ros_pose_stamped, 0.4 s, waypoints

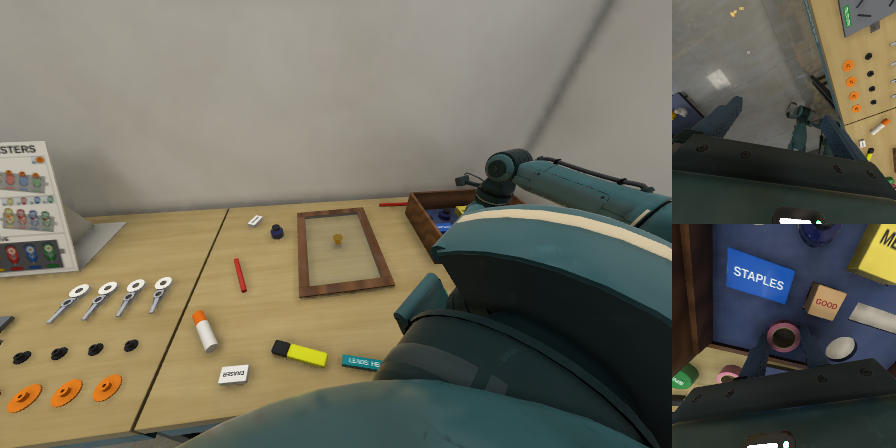R 144 -611 30, 0 0 -100, -15 -99 0, 42. L 425 445 287, 0 0 -100, 22 -98 0, 110. Base. Head -45 39. Camera 90 -60 437, 55 -55 -64, -71 -71 0
right_pose: {position: {x: 0.1443, y: -0.6107, z: 0.0305}, orientation: {x: 0.997, y: -0.076, z: 0.001, w: 0.001}}
right_gripper: {position: 0.0421}
left_pose: {position: {x: 0.4245, y: 0.4454, z: 0.2867}, orientation: {x: -0.994, y: -0.109, z: 0.002, w: 0.000}}
left_gripper: {position: 0.1100}
base: {forward: 0.0000, left: 0.0000, turn_left: 0.000}
head: {pan: -0.786, tilt: 0.689}

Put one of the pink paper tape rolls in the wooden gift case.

right_pose: {position: {x: 0.1441, y: -0.6108, z: 0.0297}, orientation: {x: 0.997, y: -0.076, z: 0.001, w: 0.000}}
right_gripper: {position: 0.0571}
left_pose: {position: {x: 0.4246, y: 0.4455, z: 0.2865}, orientation: {x: -0.994, y: -0.108, z: 0.002, w: 0.001}}
base: {forward: -0.0001, left: 0.0000, turn_left: 0.000}
